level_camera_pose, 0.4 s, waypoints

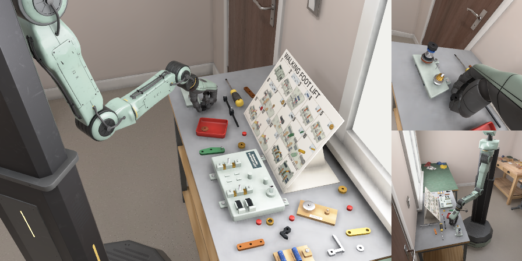R -17 946 1264, 2 100 2, 72 -3 69, 17, tips 20 38 148, 31 73 150, 8 75 150, -13 48 73. Base. Camera 965, -3 65 76, 100 5 0
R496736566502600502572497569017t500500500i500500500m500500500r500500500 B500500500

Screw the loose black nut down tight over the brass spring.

R496733566502600502572497569002t501508498i499497499m500496499r500501496
